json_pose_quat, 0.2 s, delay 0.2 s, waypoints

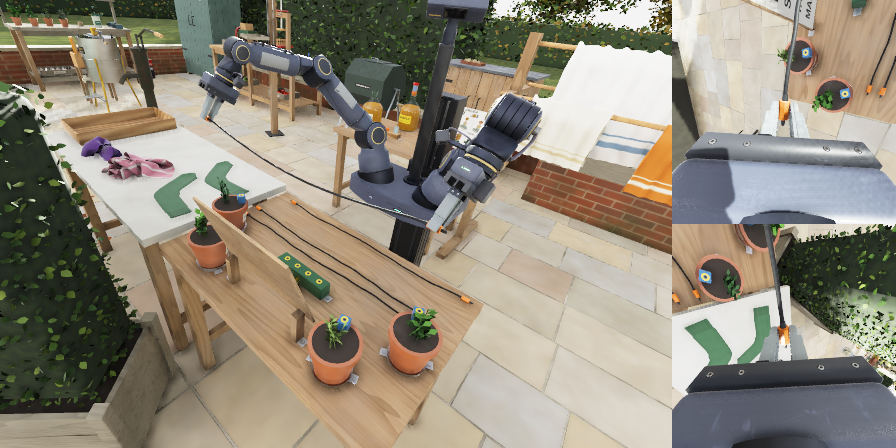R 664 -435 437, 51 -14 -85, 86 1 52, 14. L 660 379 438, 51 -14 -85, -85 0 -52, 14. Base. Camera 1168 541 759, -64 -51 -57, -66 74 8
{"right": {"position": [0.664, -0.435, 0.437], "rotation": [0.236, 0.690, 0.669, 0.143], "gripper": 0.014}, "left": {"position": [0.660, 0.379, 0.438], "rotation": [0.141, -0.667, 0.691, -0.240], "gripper": 0.014}, "base": [0.000, 0.000, 0.000]}

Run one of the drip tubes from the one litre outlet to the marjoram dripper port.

{"right": {"position": [0.664, -0.436, 0.438], "rotation": [0.233, 0.691, 0.669, 0.140], "gripper": 0.000}, "left": {"position": [0.660, 0.379, 0.439], "rotation": [0.140, -0.667, 0.692, -0.237], "gripper": 0.000}, "base": [-0.042, 0.000, 0.000]}
